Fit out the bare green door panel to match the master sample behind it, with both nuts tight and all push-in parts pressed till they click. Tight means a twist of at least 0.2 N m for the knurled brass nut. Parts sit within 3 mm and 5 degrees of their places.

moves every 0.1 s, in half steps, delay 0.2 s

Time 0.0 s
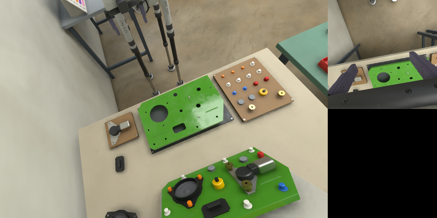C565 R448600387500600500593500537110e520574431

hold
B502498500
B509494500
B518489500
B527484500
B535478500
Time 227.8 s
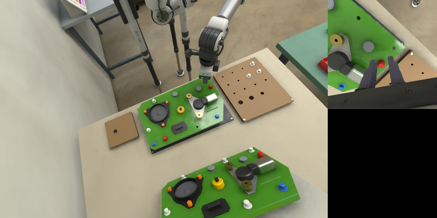C565 R526658353499600500529501596025e563597436

R606512524501494497500
R606514524499494498500
R604516526500494500500
R604516526500494500500
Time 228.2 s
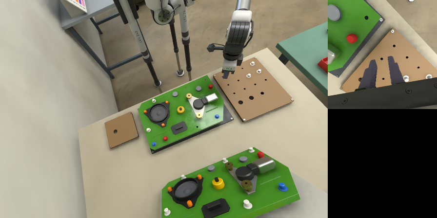C565 R546660357500600500526500597025e563600445

R606518524499494498500
R603520524499494498500
R596522524501494497500
R582522521501494497500
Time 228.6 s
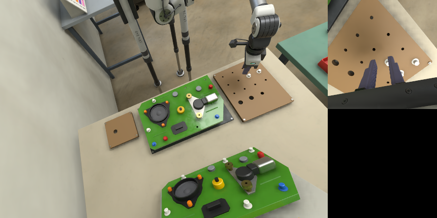C565 R569664363499600500522501598025e562604453

R564520514500494500500
R540518507500496500500
R519516504
R508508502
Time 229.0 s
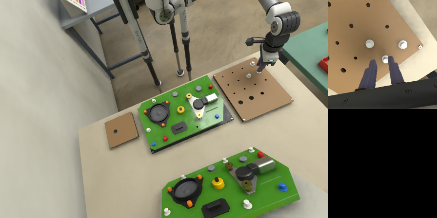C565 R586669367499600500517500599025e562608454

R503500501499498498500
hold
hold
hold
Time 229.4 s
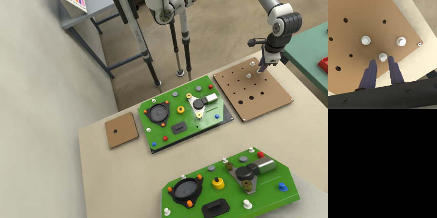C565 R587670367500600500516500599025e562608455

hold
R499500498
hold
R499500498
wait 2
R501514502
R502528503
R502528503
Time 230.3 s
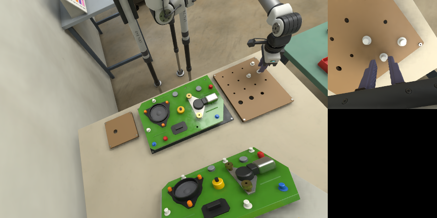C565 R587671367500600500516500599025e562609454

R501520502500500500475
R500512500
R500506500
hold
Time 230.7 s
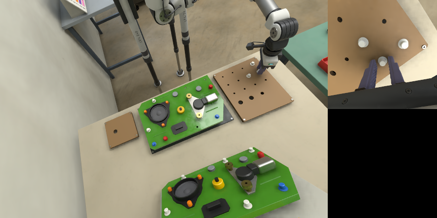C565 R587676368500600500516500599023e562611455

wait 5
R501502502
hold
hold
hold
R500482500
R498462497
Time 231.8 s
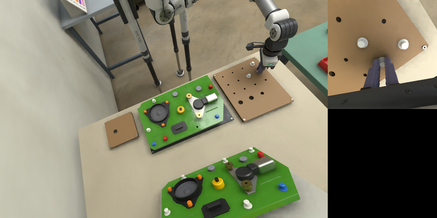C565 R587676368500600499516501599012e562611455

R478448481
R453446461
R435452444
R426460436
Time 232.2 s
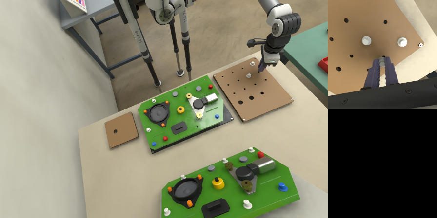C565 R584668365500600499516501599012e562606452

R421466432
R420472430501500502500
R420474430
R421476429
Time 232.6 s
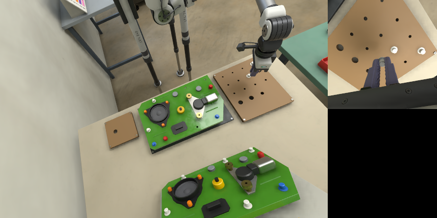C565 R570660353500600500516500599012e563602443

R420478430
R418480429
R418484429
R418486429
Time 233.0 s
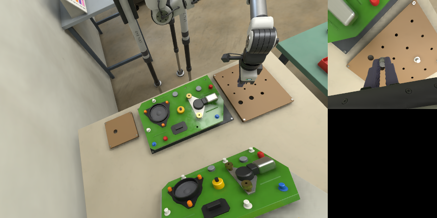C565 R552655338500600500516500599012e563598427

R418488429
R417492427
R417496427
R418500429
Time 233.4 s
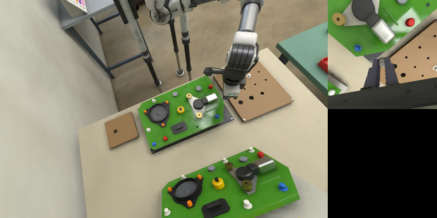C565 R532651320500600500516500599012e557595404

R418508429
R421518432
R437530446
R455536460
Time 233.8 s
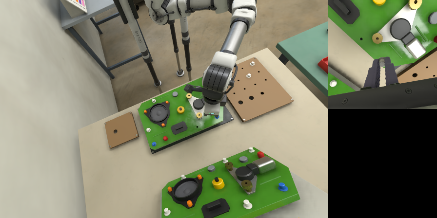C565 R516651306500600500516500599012e550595390

R476532477
R489526490
R496514498
hold
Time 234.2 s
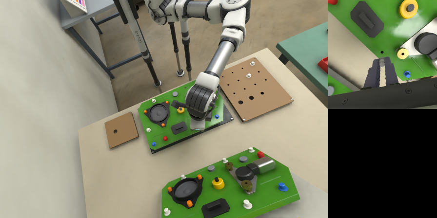C565 R505659297500600500516500599012e544600379

R500500500
hold
R501502502
R502512503
R500524504
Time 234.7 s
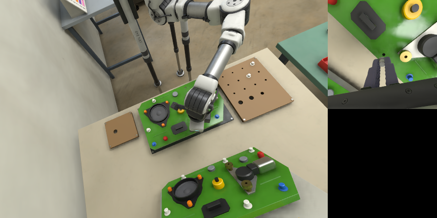C565 R505660297500600500516500599012e544600379

R499528503
R501526502
R501524502
R500526500
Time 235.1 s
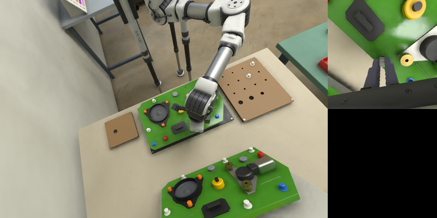C565 R505666298500600500516500599012e545602379

R502526499
R502524499
R502524499
hold
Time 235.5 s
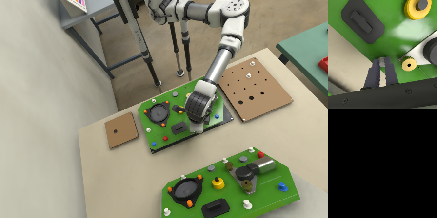C565 R505668298500600499516501599012e545604379

R503512501
R503500501
R503498501
hold
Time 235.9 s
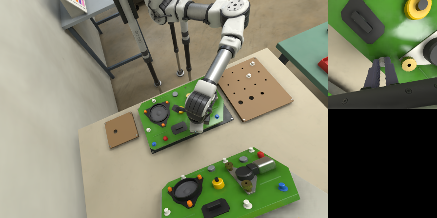C565 R505668298500600499516501599012e545604379

R502496499
hold
R503496501500500500510
hold
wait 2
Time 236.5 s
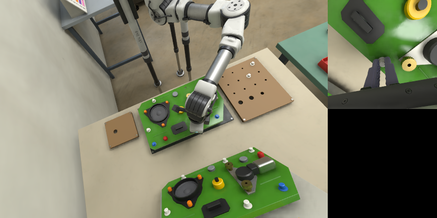C565 R505668298500600500517501599012e545604379

R499496498500500500503
R499482498
R504462502
R518444517
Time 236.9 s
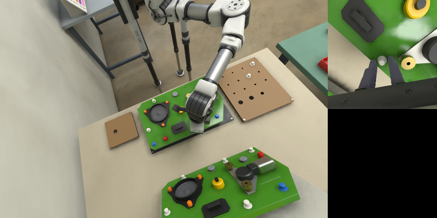C565 R505667298500600500516500599025e545603379

R536438534
R556452554
R570470569
R578486573
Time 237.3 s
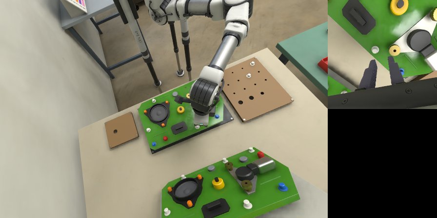C565 R512654305500600499516501599025e550597388

R578498573502500499500
R576506574
R576510574
R578514573
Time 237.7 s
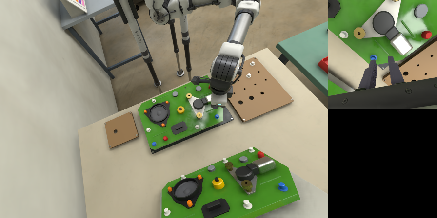C565 R527653319500600499516501599025e556596402

R578518573
R578520573
R577522572
R575526573
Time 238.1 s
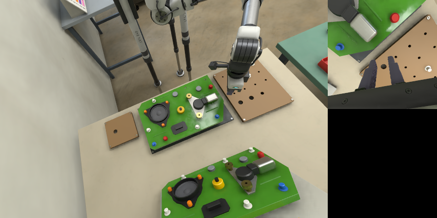C565 R545656335500600500516500599025e562598421

R574528571
R573530569
R571532566
R561532558500500500500
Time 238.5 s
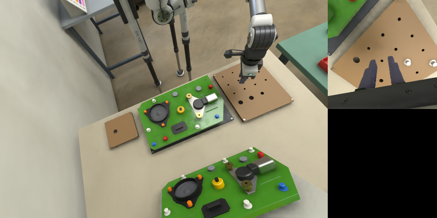C565 R563663352500600500517500599025e563602443

R548530545
R530526528
R517520515
R506512506
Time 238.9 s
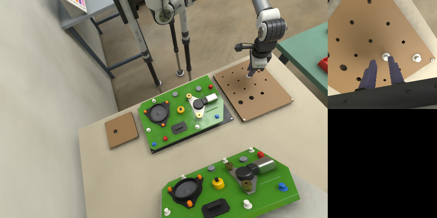C565 R574669362500600500517500599025e563606451

R501504502
R500500500
hold
R500502500
R499512498
R499522498
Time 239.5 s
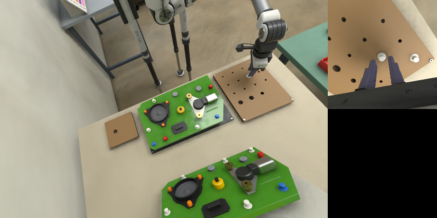C565 R575671363500600500517500599025e563607453

R499524498
R499520498500500500475
R500512500
hold
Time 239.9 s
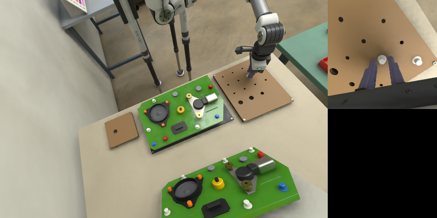C565 R575675363500600500517500599025e563609452

hold
hold
hold
hold
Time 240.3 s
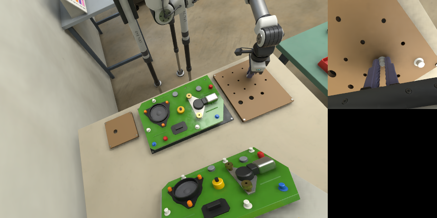C565 R575676363500600500517500599012e563610452

hold
R500484500
R496464498
R476448496
R453444494
R430452491
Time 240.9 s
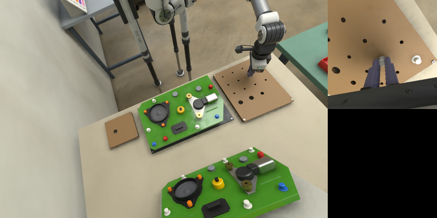C565 R574671363500600500516500599012e563608452

R410464486
R401474483
R399480484
R399484484
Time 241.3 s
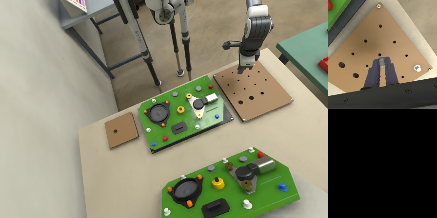C565 R557661360500600500516500599012e562601451

R399486484
R399490484
R399492484501500502500
R399494484
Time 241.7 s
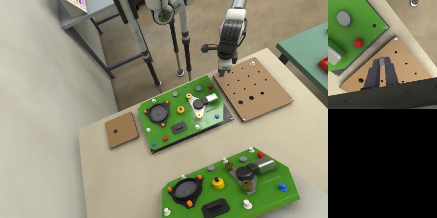C565 R533658356500600500516500599012e562596442

R399496484
R399500484
R405504485
R420508487
